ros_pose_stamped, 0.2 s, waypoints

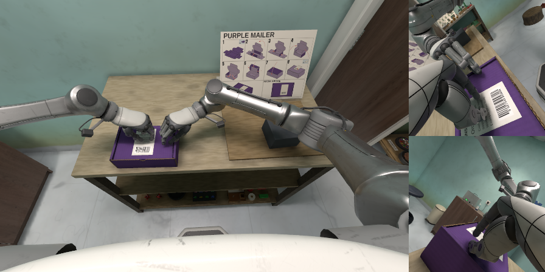R 479 112 912, -26 53 -81, -36 72 59, 0, tips 17 41 132, 17 67 135, 7 47 80, -11 43 71. L 496 200 910, 1 -5 -100, -6 100 -5, 8, tips 16 -34 133, 16 -71 135, 7 -47 80, -11 -44 72. Base. Head -3 56. Camera 125 -2 1472, 55 -3 -83, -5 -100 0
right_pose: {position: {x: 0.4788, y: 0.1118, z: 0.9121}, orientation: {x: 0.216, y: -0.926, z: -0.301, w: 0.069}}
right_gripper: {position: 0.0000}
right_thumb: {thumb_x: 0.0171, thumb_y: 0.0407, thumb_z: 0.1325}
right_index: {index_x: 0.0169, index_y: 0.0672, index_z: 0.1354}
right_middle: {middle_x: 0.0069, middle_y: 0.0467, middle_z: 0.0805}
right_ring: {ring_x: -0.0106, ring_y: 0.0434, ring_z: 0.0714}
left_pose: {position: {x: 0.4963, y: 0.2000, z: 0.9104}, orientation: {x: -0.030, y: 0.999, z: -0.026, w: 0.002}}
left_gripper: {position: 0.0085}
left_thumb: {thumb_x: 0.0159, thumb_y: -0.0339, thumb_z: 0.1334}
left_index: {index_x: 0.0161, index_y: -0.0705, index_z: 0.1354}
left_middle: {middle_x: 0.0071, middle_y: -0.0465, middle_z: 0.0799}
left_ring: {ring_x: -0.0108, ring_y: -0.0437, ring_z: 0.0717}
base: {forward: 0.0000, left: 0.0000, turn_left: 0.000}
head: {pan: -0.050, tilt: 0.982}

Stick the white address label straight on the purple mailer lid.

right_pose: {position: {x: 0.4784, y: 0.1124, z: 0.9077}, orientation: {x: 0.217, y: -0.926, z: -0.300, w: 0.069}}
right_gripper: {position: 0.0169}
right_thumb: {thumb_x: 0.0141, thumb_y: 0.0233, thumb_z: 0.1360}
right_index: {index_x: 0.0169, index_y: 0.0671, index_z: 0.1354}
right_middle: {middle_x: 0.0068, middle_y: 0.0468, middle_z: 0.0801}
right_ring: {ring_x: -0.0106, ring_y: 0.0436, ring_z: 0.0712}
left_pose: {position: {x: 0.4778, y: 0.2009, z: 0.9085}, orientation: {x: -0.029, y: 0.999, z: -0.027, w: 0.000}}
left_gripper: {position: 0.0134}
left_thumb: {thumb_x: 0.0148, thumb_y: -0.0293, thumb_z: 0.1344}
left_index: {index_x: 0.0166, index_y: -0.0709, index_z: 0.1352}
left_middle: {middle_x: 0.0070, middle_y: -0.0466, middle_z: 0.0800}
left_ring: {ring_x: -0.0108, ring_y: -0.0437, ring_z: 0.0718}
head: {pan: -0.052, tilt: 0.980}
